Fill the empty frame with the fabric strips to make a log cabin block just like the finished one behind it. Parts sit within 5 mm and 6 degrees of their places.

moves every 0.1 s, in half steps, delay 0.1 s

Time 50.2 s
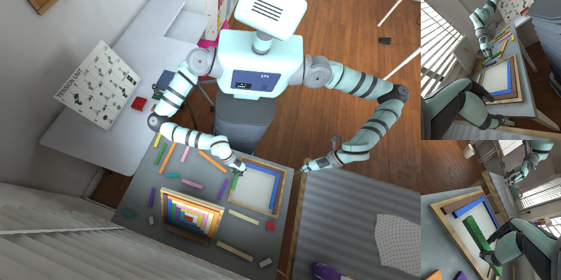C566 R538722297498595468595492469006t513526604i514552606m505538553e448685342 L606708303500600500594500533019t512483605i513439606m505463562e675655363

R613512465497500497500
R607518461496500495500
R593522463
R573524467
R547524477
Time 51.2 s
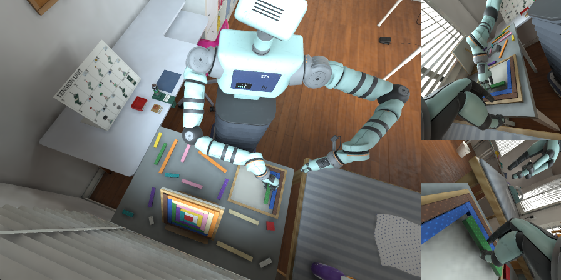C566 R569732285501594467594488469006t513526604i514552606m505538553e479691334 L606708303500600500594500533019t512483605i513439606m505463562e675655363

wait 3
R496498501
hold
R496496501
hold
hold
R501506504497502499500t502508498i501492497
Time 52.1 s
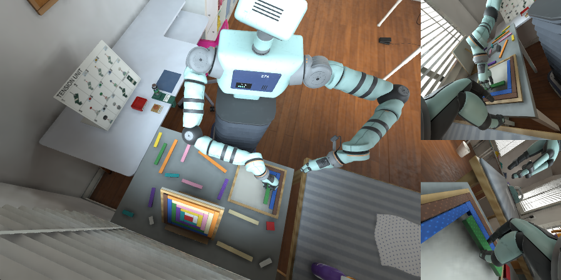C566 R569732285501594467594488469006t513526604i514552606m505538553e479691334 L606708303500600500594500533019t512483605i513439606m505463562e675655363

R502512508494502495500t500503499i500497499
R503508510494502495500t500499500i500501500
R500504508497502497500i500501500
R497498503493500483500t500498500i500502500
R496492499491500471500t500498500i500502500
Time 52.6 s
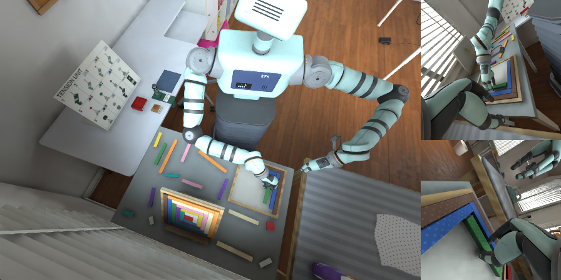C566 R570734286505593464593483468009t513525604i513554606m505538553e477695338 L606708303500600500594500533019t512483605i513439606m505463562e675655363

R503490497493500477500t500494500i500506500m500500501
R516492497t500494500i500507500m500500502
R522492497m500498506
R522492497i499503500m500499506
R513494500i499501500m500499506
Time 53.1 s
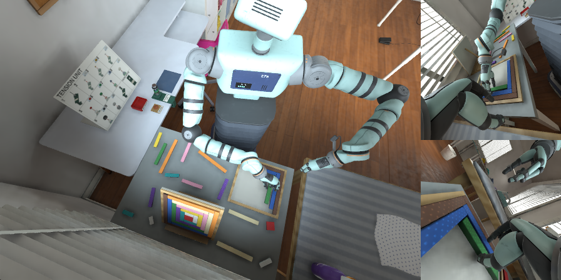C566 R573733284516590460590470469018t513518604i513561606m505537557e479697339 L606708303500600500594500533019t512483605i513439606m505463562e675655363

R503492501m500500504
R495488504m500500502
R489480505m500500501
R477468507
R464456511503500501500
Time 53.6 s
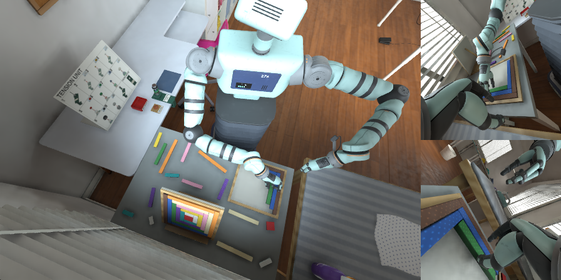C566 R573730285516590460590470469019t513518604i513562606m505536562e477696339 L606708303500600500594500533019t512483605i513439606m505463562e675655363

R437454519505498503500
R412460527508496504500
R393468533509498503500
R385474535512498505500
R382482537512498505500
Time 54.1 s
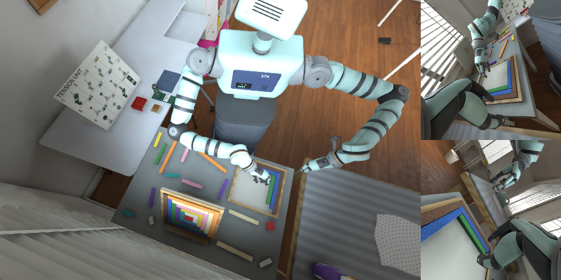C566 R552720291515593465591474469019t513518604i513562606m505536562e453689341 L606708303500600500594500533019t512483605i513439606m505463562e675655363

R382486537510498505500
R382490537510496505500
R380492537512496505500
R380496537512498505500
R382498537512498505500
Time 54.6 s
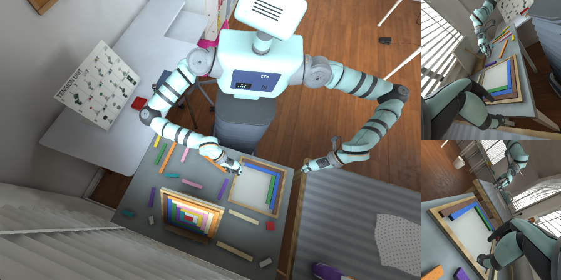C566 R520717301511596474593481469019t513518604i513562606m505536562e427674356 L606708303500600500594500533019t512483605i513439606m505463562e675655363

R381498535512498505500
R379502535512498505500
R381504535510498505500
R382504537510500505500
R382508537510500505500
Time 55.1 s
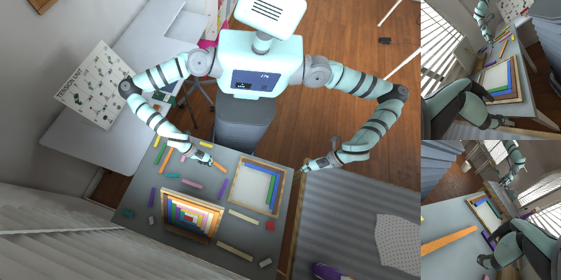C566 R487718311507598483594488469019t513518604i513562606m505536562e413657376 L605708303500600500594500533019t512483605i513439606m505463562e675655363

R379510535510498505500
R381512535512498505500
R383516534513500507500
R383520534511500507500
R385524535510500505500
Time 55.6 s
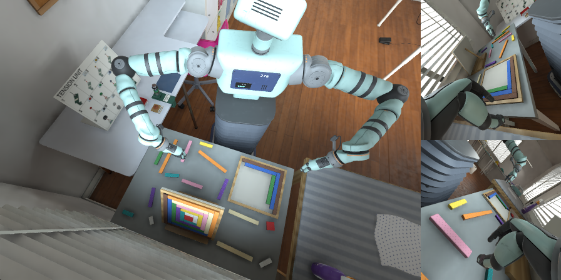C566 R455722320503600493595495469019t513518604i513562606m505536562e410647391 L605708303500600500594500533019t512483605i513439606m505463562e675655363

R401528531508500504500
R420532525506500505500
R447532518506500505500
R470526511
R487514506
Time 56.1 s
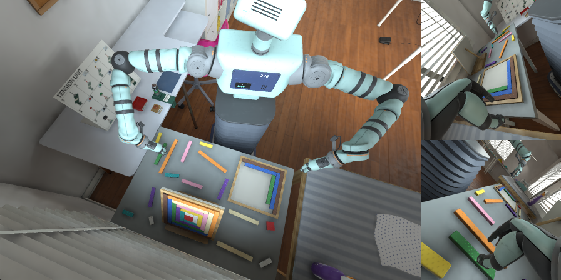C566 R434731327500600499595500470019t513518604i513562606m505536562e409649393 L605708303500600500594500533019t512483605i513439606m505463562e675655363

R497506503
hold
hold
hold
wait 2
R503496501
